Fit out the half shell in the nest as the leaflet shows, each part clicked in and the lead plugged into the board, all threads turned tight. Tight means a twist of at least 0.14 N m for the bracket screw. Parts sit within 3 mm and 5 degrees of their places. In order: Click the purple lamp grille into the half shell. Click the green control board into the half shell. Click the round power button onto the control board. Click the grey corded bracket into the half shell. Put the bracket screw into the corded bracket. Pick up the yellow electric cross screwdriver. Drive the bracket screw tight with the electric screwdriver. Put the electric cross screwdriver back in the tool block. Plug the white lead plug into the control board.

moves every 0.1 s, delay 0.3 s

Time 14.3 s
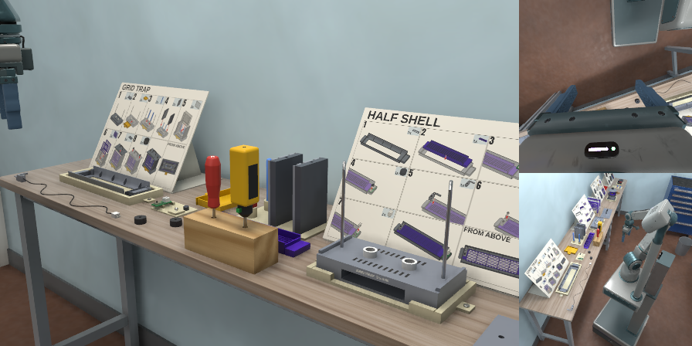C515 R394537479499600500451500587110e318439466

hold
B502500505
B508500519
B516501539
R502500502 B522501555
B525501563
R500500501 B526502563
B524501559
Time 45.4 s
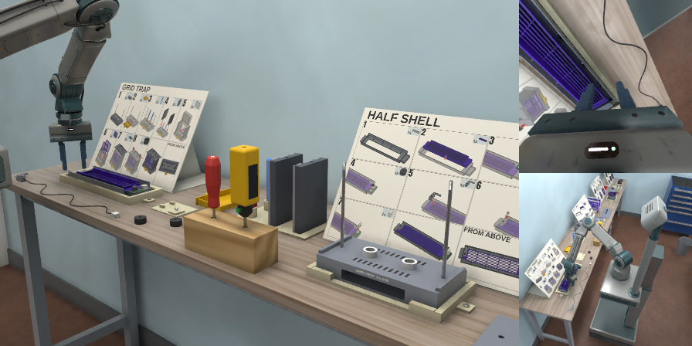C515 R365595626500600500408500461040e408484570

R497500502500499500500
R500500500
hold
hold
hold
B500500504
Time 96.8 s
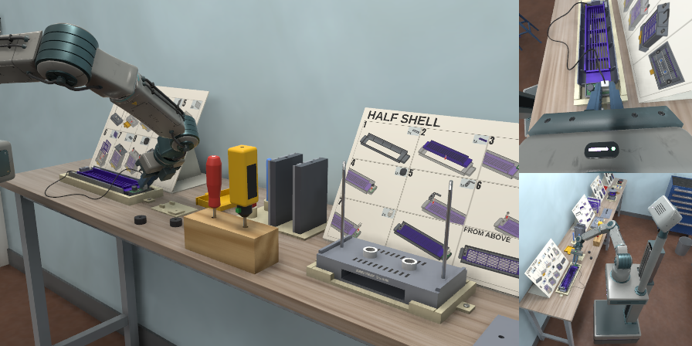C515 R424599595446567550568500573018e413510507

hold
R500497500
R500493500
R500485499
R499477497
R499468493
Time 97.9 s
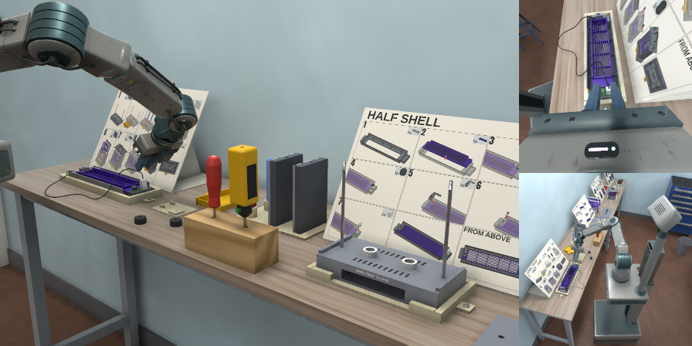C515 R423582592446568550568500573018e408496501

R499476490500499501540
R500485494501500501540
R500493498501500500526
R500498499500500500500
hold
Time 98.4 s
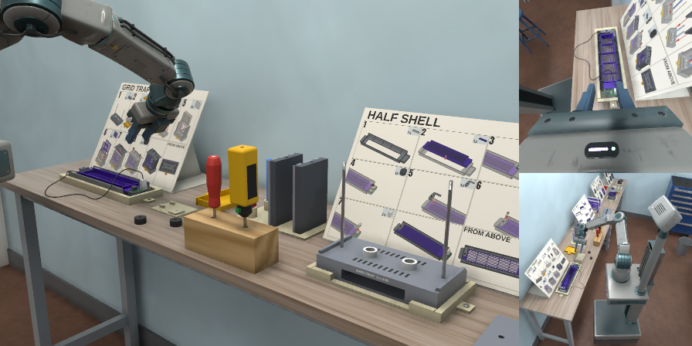C515 R423565585446568550568500574058e403486496

hold
hold
hold
hold
hold
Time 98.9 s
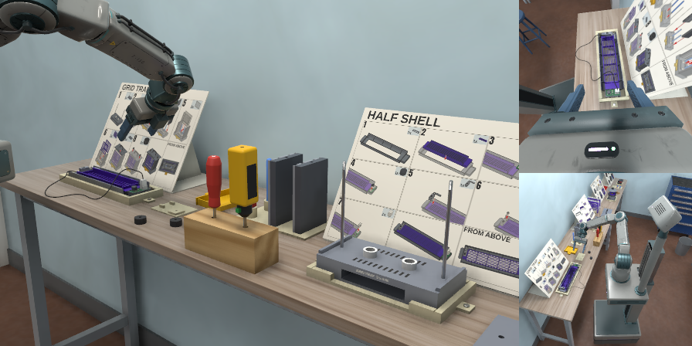C515 R423564584446567550568500573080e403486496

hold
hold
hold
hold
hold
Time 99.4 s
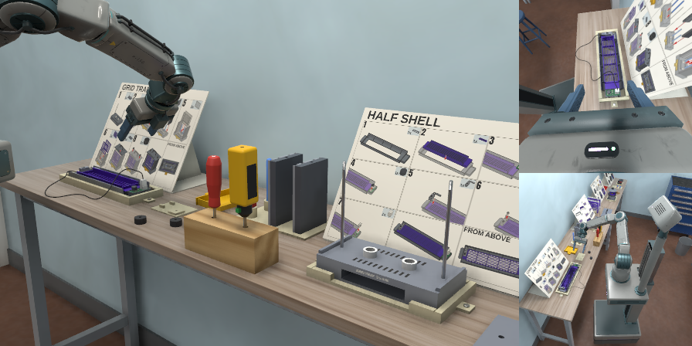C515 R423564584446567550568500573080e403486496

done
